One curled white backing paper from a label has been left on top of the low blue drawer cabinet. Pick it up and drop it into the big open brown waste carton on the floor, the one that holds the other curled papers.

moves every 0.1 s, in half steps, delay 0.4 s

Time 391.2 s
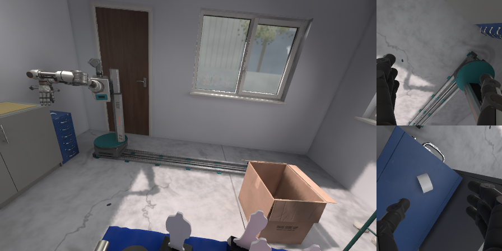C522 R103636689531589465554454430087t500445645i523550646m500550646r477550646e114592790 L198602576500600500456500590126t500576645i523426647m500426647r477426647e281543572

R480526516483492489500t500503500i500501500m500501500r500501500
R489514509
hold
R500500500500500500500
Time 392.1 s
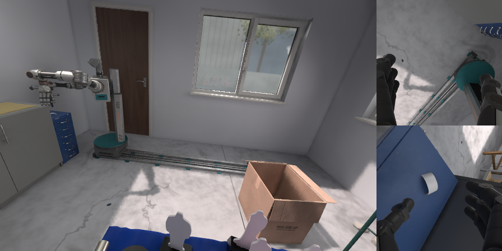C522 R095646695548573451552432449081t500450645i523549646m500549646r477549646e117602793 L198602576500600500456500590126t500576645i523426647m500426647r477426647e281543572

R502516487t500510500i500488500m500488500r500488500
R502516487t500507500i500488500m500488500r500488500
R502520489t500508500i500488500m500488500r500488500
R502520489t500511500i500488500m500488500r500488500
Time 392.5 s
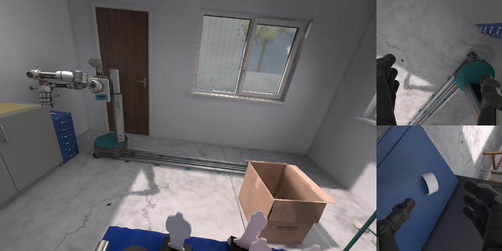C522 R096649693548573452552432449069t500455645i523542646m500542646r477542646e117603792 L198602576500600500456500590126t500576645i523426647m500426647r477426647e281543572

R502520489t500512500i500495500m500495500r500495500
R502520489502498501500t500511500i500495500m500495500r500495500
R501520491t500508498i500495499m500495499r500495499
R501520491500500500500t500502500i500498500m500498500r500498500
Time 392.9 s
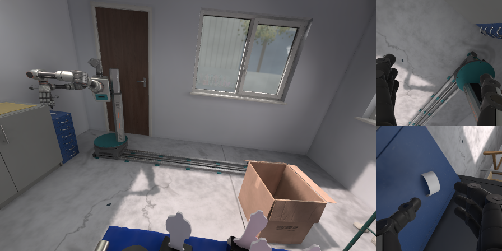C522 R096653691548573452552432449045t500465645i523528647m500528647r477528647e117604789 L198602576500600500456500590126t500576645i523426647m500426647r477426647e281543572

R503520492t500506499i500498500m500498500r500498500
R502520494t500515495i500493498m500493498r500493498
R502520494t500502500i500499500m500499500r500499500
R502518497t500496502i500502501m500502501r500502501
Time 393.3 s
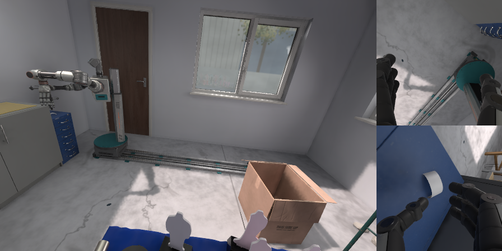C522 R096657688549573452552432449030t500475644i523522646m500522646r477522646e117606786 L198602576500600500456500590126t500576645i523426647m500426647r477426647e281543572

R505520496t500493502
R511528491
R516536484t500498500i500501500m500501500r500501500
R522526478
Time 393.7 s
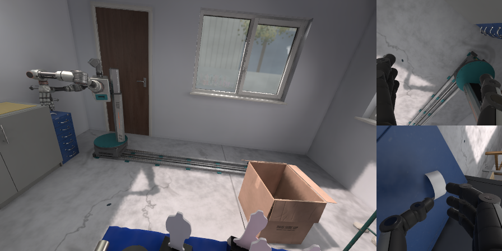C522 R097662687549573452552432449023t500480644i523520646m500520646r477520646e118609785 L198602576500600500456500590126t500576645i523426647m500426647r477426647e281543572

R524512478
R523504479e498498492
R519502482
R511500488
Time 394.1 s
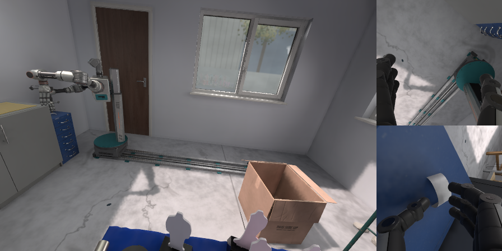C522 R100668684549573452552432449029t500476645i523523647m500523647r477523647e119612782 L198602576500600500456500590126t500576645i523426647m500426647r477426647e281543572

hold
hold
hold
Rt500504500i500495500m500495500r500495500
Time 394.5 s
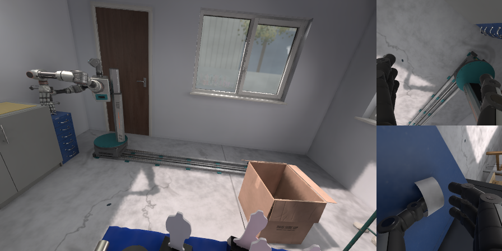C522 R104669680549573452552432449029t500476645i523523647m500523647r477523647e119612781 L198602576500600500456500590126t500576645i523426647m500426647r477426647e281543572

hold
Rt500504500i500495500m500495500r500495500
Rt500504500i500495500m500495500r500495500
Rt500504500i500495500m500495500r500495500
Rt500504500i500495500m500495500r500495500
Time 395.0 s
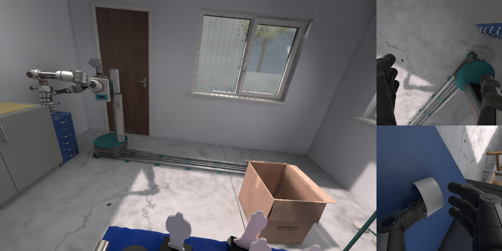C522 R104669680549573452552432449024t500478645i523520647m500520647r477520647e119612781 L198602576500600500456500590126t500576645i523426647m500426647r477426647e281543572

Rt500504501i500495500m500495500r500495500
Rt500504501i500495500m500495500r500495500
Rt500504500i500495500m500495500r500495500
Rt500506500i500495500m500495500r500495500
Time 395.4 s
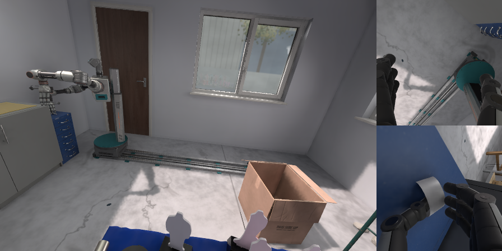C522 R104669680549573452552432449014t500482645i523514647m500514647r477514647e119612781 L198602576500600500456500590126t500576645i523426647m500426647r477426647e281543572

Rt500501500i500494500m500499500r500494500
Rt500502499i500499499m500497499r500499499
Rt500504498i500499499m500495498r500499499
Rt500508496i500499498m500494497r500499498
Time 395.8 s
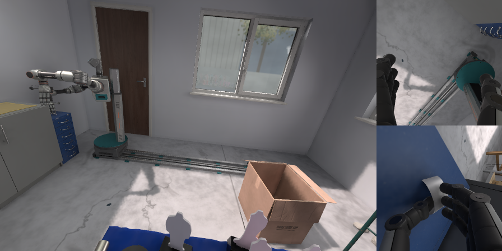C522 R104669680549573452552432449006t500486645i523509647m500510647r477509647e119612781 L198602576500600500456500590126t500576645i523426647m500426647r477426647e281543572

R500496500i500498499r500498499
R500490500i500498499m500494498r500498499
R500478500t500504499m500494498
R500462500
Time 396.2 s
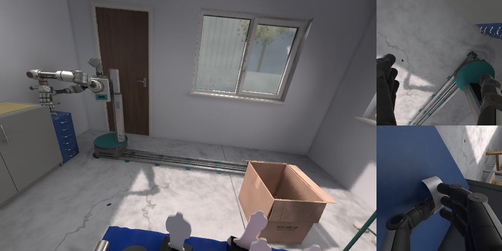C522 R104669680549573452552432449003t500489644i523506646m500509647r477506646e119612781 L198602576500600500456500590126t500576645i523426647m500426647r477426647e281543572

R498446503504500505500
R492434509513500513500i500499500r500499500
R480434523521498519500m500495498
R465442542523498523500
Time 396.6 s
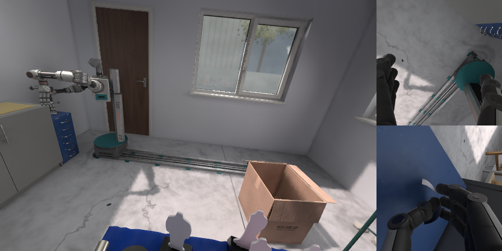C522 R104664680549573452552432449000t500492643i523504645m500507646r477504645e118610782 L198602576500600500456500590126t500576645i523426647m500426647r477426647e281543572

R454458558522500524500t500503499i500499500m500494498r500499500e489448524
R448476567524500526500e492454523
R446488567525500524500e495464518
R445494569525500524500e498472521
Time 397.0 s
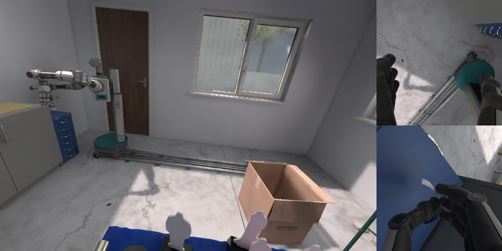C522 R099650686538585463561447441000t500492643i523503645m500507646r477503645e115600785 L198602576500600500456500590126t500576645i523426647m500426647r477426647e281543572

R445498569524500526500e498474518
R445498569524498526500
R448496564525498524500
R456498555522500522500m500494497
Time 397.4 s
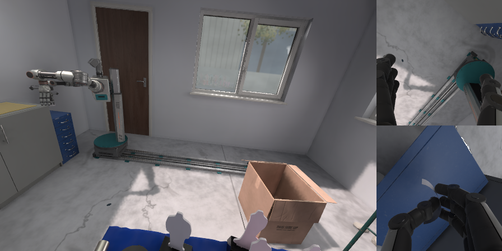C522 R087646702521596480568471433000t500492643i523503645m500507646r477503645e114591790 L198602576500600500456500590126t500576645i523426647m500426647r477426647e281543572

R470500538513500516500
R486500517
R498500503502500501500
hold
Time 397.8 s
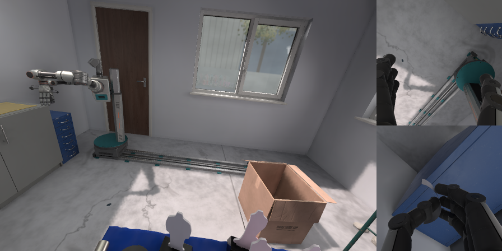C522 R076646716503600497572496430000t500492643i523503645m500507646r477503645e114587794 L198602576500600500456500590126t500576645i523426647m500426647r477426647e281543572

hold
hold
Rm500493497
B498501501
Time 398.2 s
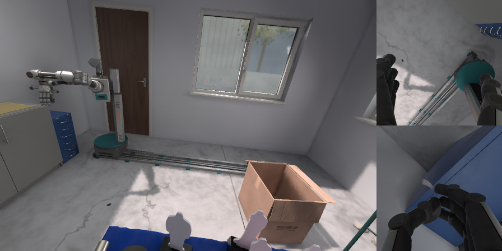C522 R074646719500600500572500430000t500492643i523503645m500507646r477503645e114587795 L198602576500600500456500590126t500576645i523426647m500426647r477426647e281543572

B494503504
B490506507
B486508510
R501498498 B482510512
B478513514
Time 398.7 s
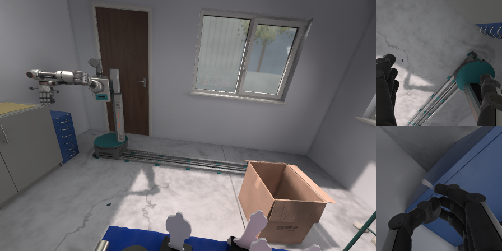C522 R075646718500600500572500431000t500492643i523503645m500507646r477503645e115587794 L199602576500600500456500590126t500576645i523426647m500426647r477426647e283543573

B475516517
B471518520
B467520522
Rt500502500 B465524524
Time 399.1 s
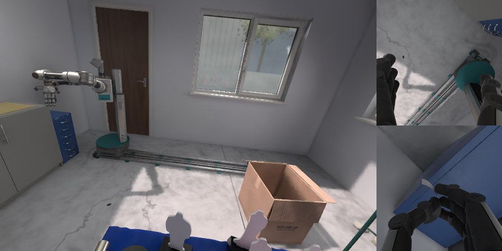C522 R084646711500600500575500433000t500492643i523503645m500507646r477503645e121587788 L214602573500600500453500588126t500576645i523426647m500426647r477426647e297543573

B462527526
B460530529
Rt500503499i500499500m500493497r500499500 B457533531
B455535532
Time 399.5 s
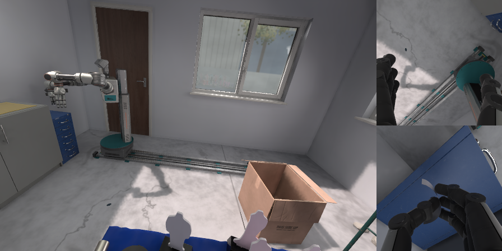C522 R102646698500600500579500439000t500492643i523503645m500506646r477503645e134587777 L241601570500600500447500585126t500576645i523426647m500426647r477426647e324543575

B454539533
Rt500504499m500492497 B453542534
B452544536
B452547537
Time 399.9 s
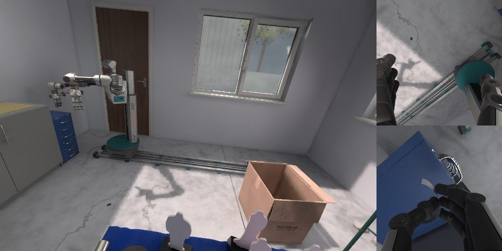C522 R130646680500600500584500446000t500492644i523502645m500506646r477502645e154587762 L280602565500600500439500579126t500576645i523426647m500426647r477426647e362543578

Ri500499500r500499500 B452550538
B452553538
B454555539
B455556539
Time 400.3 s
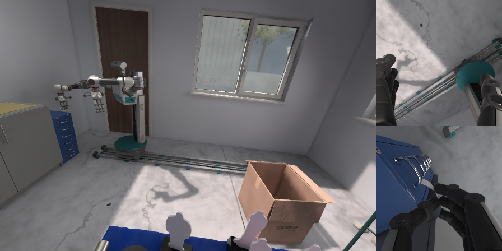C522 R164646659500600500590500456000t500492644i523502645m500506647r477502645e179587743 L326602562500600500431500572126t500576645i523426647m500426647r477426647e406543584

B456558539
B458559538
B461559538
B464560538
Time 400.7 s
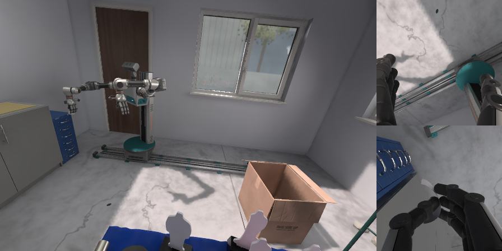C522 R205646637500600500595500467000t500492644i523502645m500506647r477501645e209587723 L378602560500600500422500563126t500576645i523426647m500426647r477426647e454543592

B466560537
B468558536
B471557535
B474556534
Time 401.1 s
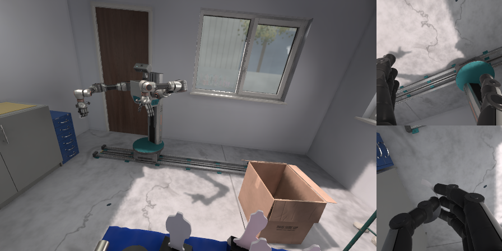C522 R248646616500600500598500479000t500492644i523502645m500506647r477501645e241587702 L428602561500600500415500553126t500576645i523426647m500426647r477426647e501543602

Rm500491496 B476554532
B480551530
B482548529
B484545527
